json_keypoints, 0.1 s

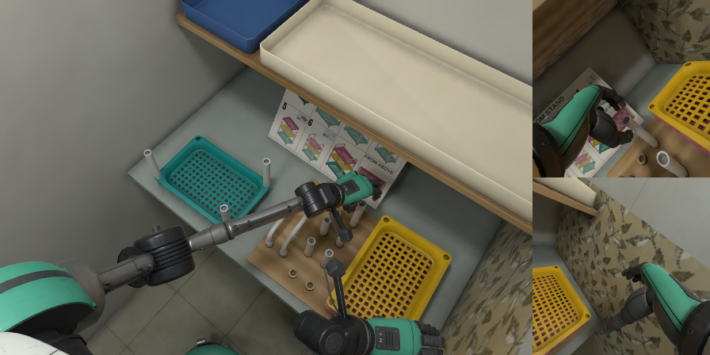R 420 -168 323, 30 -19 -94, 56 -76 33, 96, tips 15 -12 123, 21 106 124, 4 106 125, -13 107 122, -28 104 102. L 678 65 162, 33 -10 -94, -89 28 -35, 47, tips 15 -15 124, 24 -78 125, 6 -78 125, -10 -40 66, -21 -39 59. Camera 170 -72 1094, 36 34 -87, 68 -73 0
{"right": {"points": [384.3, -145.5, 435.2, 387.7, -123.8, 303.7, 452.8, -211.8, 342.0], "thumb": [15.0, -12.1, 123.1], "index": [21.1, 105.7, 124.2], "middle": [4.0, 106.4, 125.3], "ring": [-12.5, 106.7, 121.6], "little": [-28.1, 104.4, 102.2]}, "left": {"points": [638.0, 78.0, 274.9, 647.7, 74.9, 150.6, 708.0, 56.0, 174.1], "thumb": [14.7, -15.5, 124.2], "index": [24.1, -77.8, 125.4], "middle": [6.4, -78.1, 125.5], "ring": [-10.2, -40.0, 65.8], "little": [-21.1, -39.4, 59.3]}}

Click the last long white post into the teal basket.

{"right": {"points": [384.8, -146.3, 436.4, 388.7, -124.9, 304.9, 453.6, -212.8, 343.6], "thumb": [14.9, -12.0, 123.1], "index": [21.1, 105.6, 124.2], "ring": [-12.6, 106.7, 121.6]}, "left": {"points": [641.2, 75.8, 267.7, 653.0, 72.2, 144.4, 708.4, 54.8, 165.8], "thumb": [14.7, -19.5, 124.2], "index": [24.1, -72.8, 125.4], "middle": [6.4, -73.1, 125.5], "ring": [-10.3, -39.9, 65.7], "little": [-20.8, -39.5, 59.5]}}
